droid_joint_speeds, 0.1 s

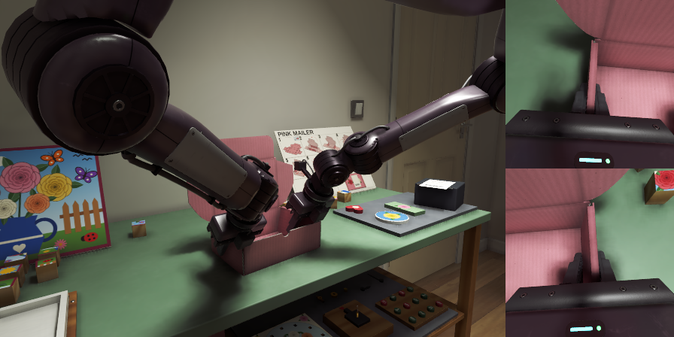R joints 20 31 -65 81 -2 -45 67, 499 -118 30, 55 5 -84, 7 -100 -2, 24. L joints 20 25 -73 78 21 -49 62, 494 90 30, 64 4 -77, 6 -100 0, 9. Torso joints 917. Base. Camera -93 346 323, 85 -49 -17, -50 -86 -3

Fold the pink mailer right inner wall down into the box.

[0.01, -0.01, 0.00, -0.01, -0.01, 0.00, 0.00, 0.92, 0.00, 0.00, 0.01, -0.01, -0.02, 0.01, 0.00, 1.00, 0.000, 0.000, 0.000, 0.00]
